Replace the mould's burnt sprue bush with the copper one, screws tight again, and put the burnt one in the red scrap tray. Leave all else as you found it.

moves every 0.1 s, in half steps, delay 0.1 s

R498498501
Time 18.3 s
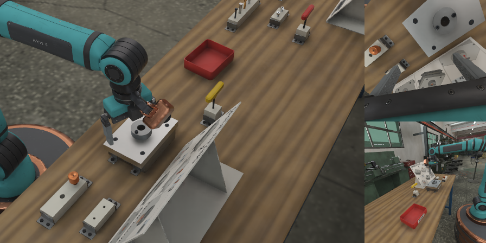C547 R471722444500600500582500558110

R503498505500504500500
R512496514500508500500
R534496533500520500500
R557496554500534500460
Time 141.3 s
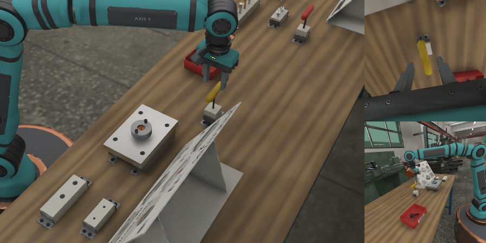C547 R528726495500600500415500553046

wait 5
R497496499
hold
hold
R497506499
R497520499
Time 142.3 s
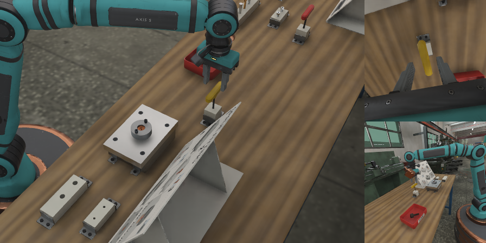C547 R528727495500600500415500553046

R497544499502500499500
R497564499
R497574499
R496572501
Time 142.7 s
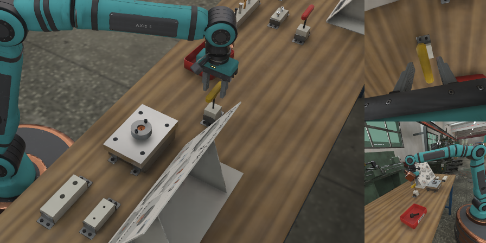C547 R528736494500600501415500553046

R496558501
R497540502
R498524501
R498512501
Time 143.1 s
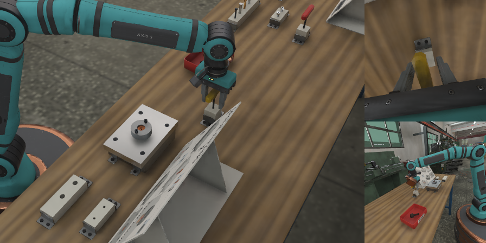C547 R528746495500600501415500553046

hold
hold
hold
R497496499500500500460
R497498499500500500460
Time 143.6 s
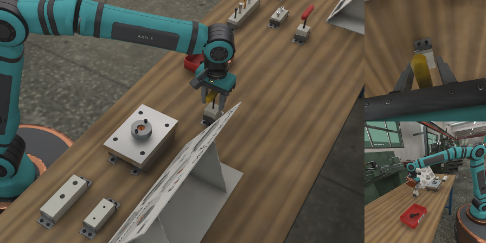C547 R528747495500600501415500553046

R497498499500500500460
hold
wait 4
R498488501
R498476501
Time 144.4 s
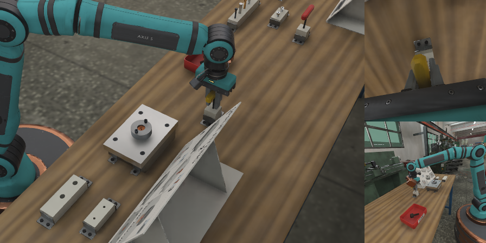C547 R528747494500600501415500553017

R497454502
R496434501
R493414497500496500500
R487404494500492500500
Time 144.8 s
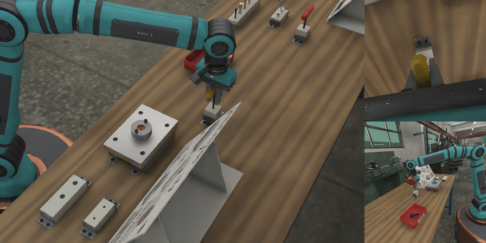C547 R528743495500600501415500553017

R463410484500480500500
R439422473500464500500
R408444458500446500500
R384460447500432500500
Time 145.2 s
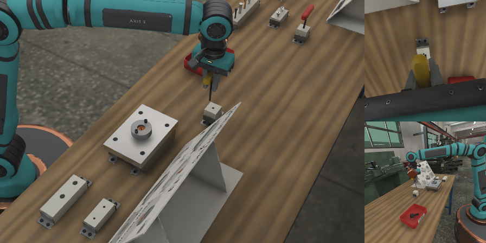C547 R523726492500600501410500543017

R371472441498424501500
R367474439498422501500
R369476438498422501500
R371478438498424501500
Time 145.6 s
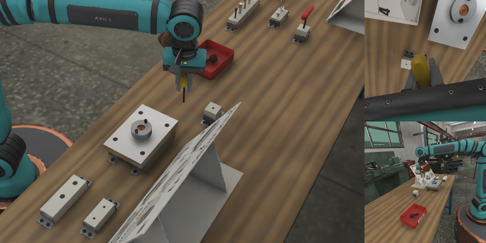C547 R505721484500600501400500507017

R386486446498432501500
R408494458498444501500
R440504475498464501500
R467508486498482501500
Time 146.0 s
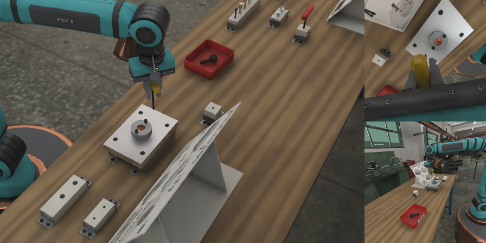C547 R483718473500600501408501460017

R485506495
R493502497500498500500
hold
hold
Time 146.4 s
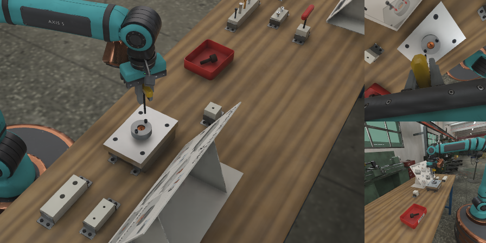C547 R479719471500600500412500453017

hold
R498512501500510500500
R498524501500518500500
R498530501500516500500
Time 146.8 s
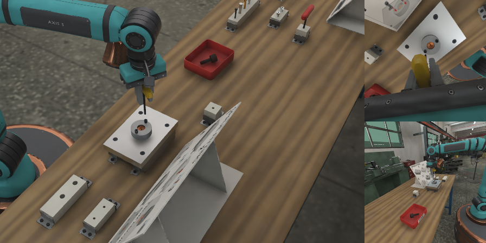C547 R479721471500600500411500455017

R497524499
R496516501
R496510501
R498510501
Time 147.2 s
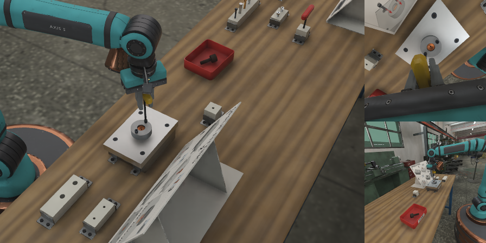C547 R479725470500600500408500460017

R498512501500504500500
R497510499500524500500
R496504501500550500500
R493502500500586500500
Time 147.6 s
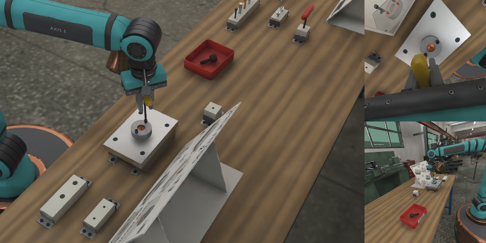C547 R479727471500600500406500467017

R493502500500614500500
R492502503500630500500
R492502503500632500500
R493502504500632500500
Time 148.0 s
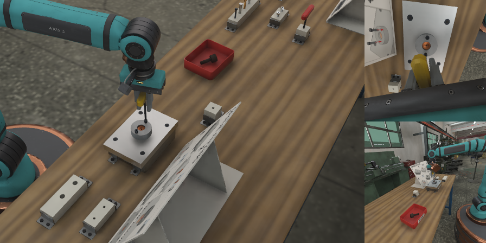C547 R478727471500600500405500532017

R493502504500632500500
R495502503500634500500
R496502505500632500500
R496502505500632500500
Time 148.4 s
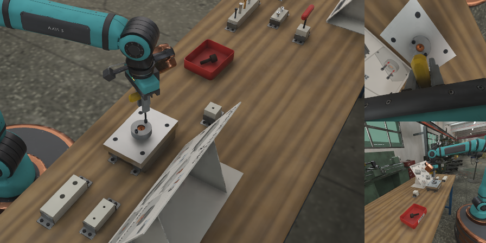C547 R477727471500600500457500590017

R496502505500632500500
R499502506500634500500
R499502506500634500500
R501502504500632500500
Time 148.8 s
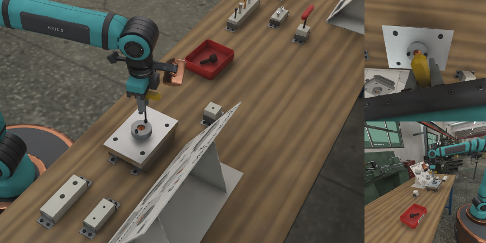C547 R477727472500600501535499594017

R501502504500632500500
R502502503500632500500
R502502503498632501500
R503502501498632501500
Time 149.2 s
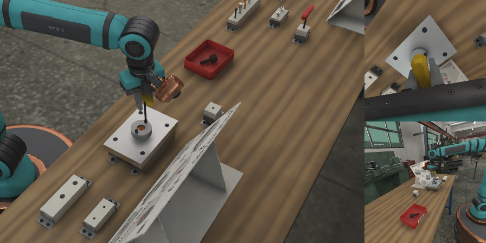C547 R478727472500600501592499540017

R503502501498632501500
R502502499500634500500
R502502499500636500500
R501502497500638500500
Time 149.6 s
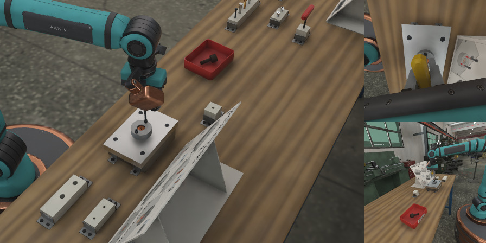C547 R479727472500600500593500462017

R501502497500638500500
R499502496498634501500
R499502496498618501500
R498502497501594502500
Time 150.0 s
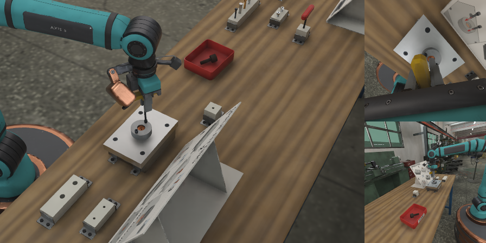C547 R479727472500600500536500407017

R497502499500556500500
R497502499
hold
hold
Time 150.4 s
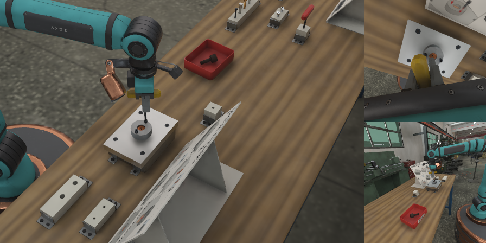C547 R479727472500600500504500400017

R497492499500496500500
R497484499500486500500
R497482502500448500500
R496486505499406498500
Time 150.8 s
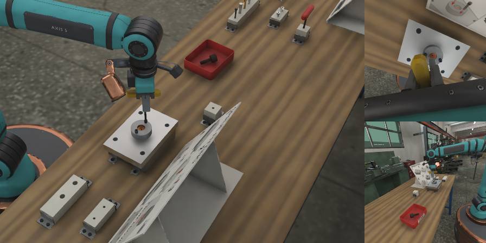C547 R479726471500600500506500400017

R496494505499376498500
R496496505499366498500
R495498503500366500500
R493496504500364500500
